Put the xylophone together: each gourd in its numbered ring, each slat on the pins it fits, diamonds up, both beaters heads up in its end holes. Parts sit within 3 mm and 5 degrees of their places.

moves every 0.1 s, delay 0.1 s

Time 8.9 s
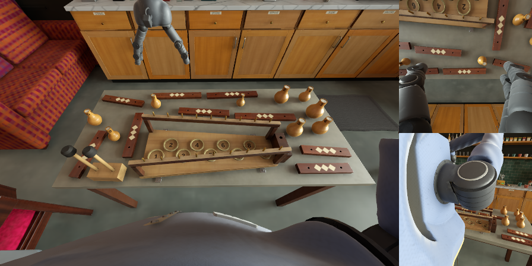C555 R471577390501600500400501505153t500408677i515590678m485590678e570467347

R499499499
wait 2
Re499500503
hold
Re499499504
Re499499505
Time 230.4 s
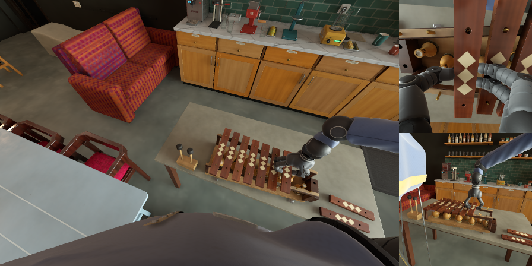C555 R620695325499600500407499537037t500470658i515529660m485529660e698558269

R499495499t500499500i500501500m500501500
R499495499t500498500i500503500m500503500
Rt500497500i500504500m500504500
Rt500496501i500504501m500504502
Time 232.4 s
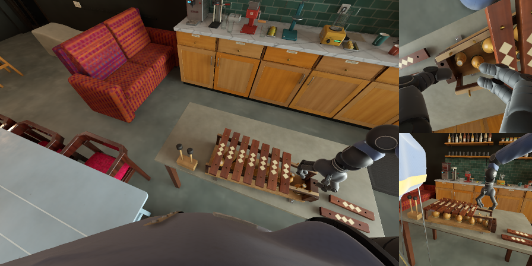C555 R644688308499600501436499577049t500463660i515535661m485535661e702555229

R532509477500520500500
R532509477500520500500
R533509475500520499500
R532508475500519499500e493502460
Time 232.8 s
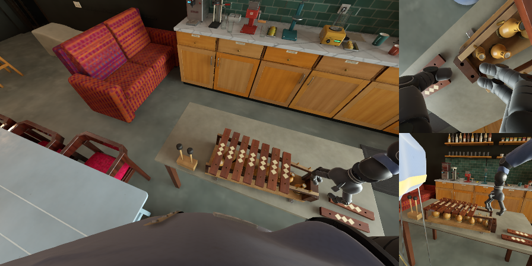C555 R658692299499600501461499592049t500463660i515535661m485535661e700555212

R532508476500519500500
R532509477500519500500
R532509476500520499500
R532508476500520499500
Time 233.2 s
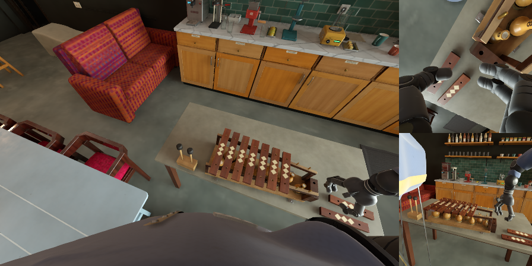C555 R671697290499600500488500599049t500463660i515535661m485535661e697556198

R530508477500520499500e492503472
R525508481501519500500e492504480
R521509484500520500500e495504484
R516508487500520499500e497501491
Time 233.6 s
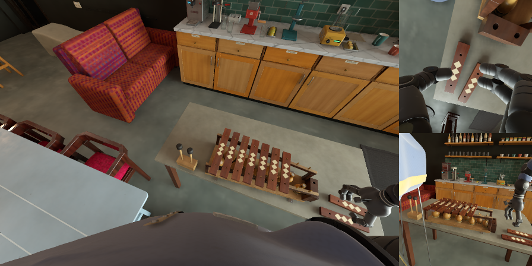C555 R682700282499600501513499599049t500463660i515535661m485535661e694557191

R515510489500519499500e498502494
R518520487500513500500e500501499
R522533483500506500500e502502506
R519540486e505503515
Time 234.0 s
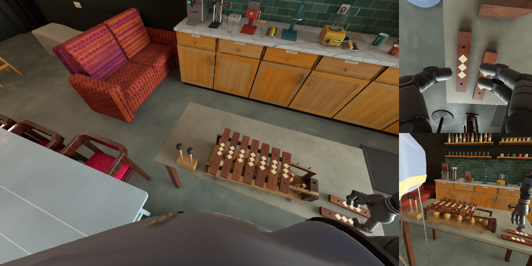C555 R690707277500600500536500593050t500463660i515535661m485535661e694557188

R513541490e507504523
R506532495e508500527
R502520499e508494527
R499510499e505496517
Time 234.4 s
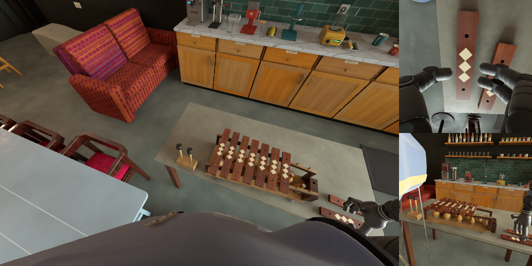C555 R694724273500600500536500593050t500463660i515535661m485535661e696557198

Re502499507
hold
hold
R499504500
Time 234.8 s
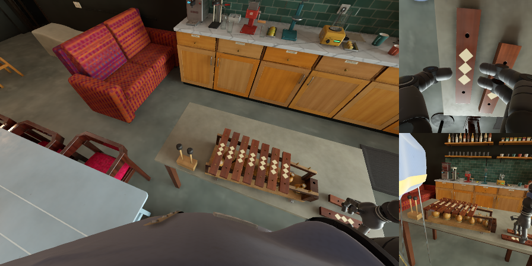C555 R695725273500600500536500593050t500463660i515535661m485535661e697557199

R499509500e505498520
R499512500e506496525
R499512499e505498523
R498509498e504499519
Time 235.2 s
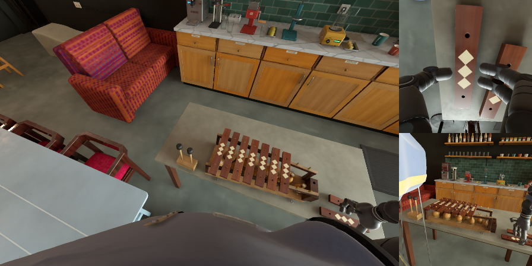C555 R694729273500600500536500593050t500463660i515535661m485535661e698556205

R497506496e503498515
R496503494e502499512
R497502493e502497509
Re501499506
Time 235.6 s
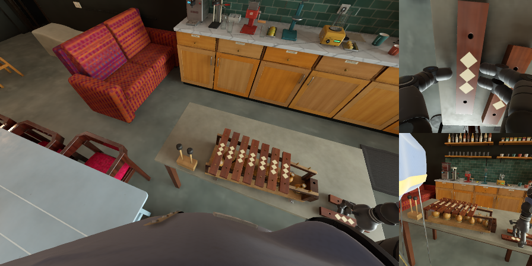C555 R694733271500600500536500593050t500463660i515535661m485535661e700554210

hold
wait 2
R499500499t500505499i500495499m500495499
R499501499
R499501499
